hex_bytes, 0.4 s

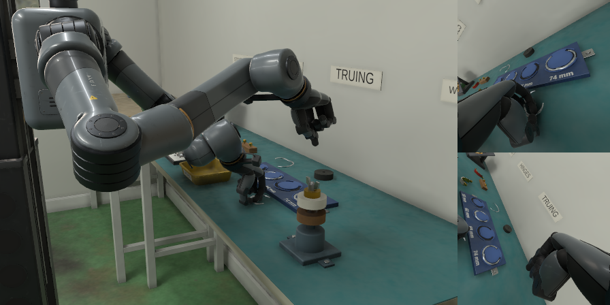R 191 236 918, 33 94 7, 51 -24 83, 0, tips 23 43 81, 23 47 124, 6 44 75, -13 40 67. L 55 435 1042, 0 100 0, -55 0 -84, 0, tips 16 -36 106, 24 -52 108, 6 -43 69, -13 -41 61. Camera 433, 0 27 96, 100 1 0

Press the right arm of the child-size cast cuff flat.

8007FF800800800800FFF800800800800800800800800800800800800800800800800800800E9F80B86880981178180280080082D7FF80E82E
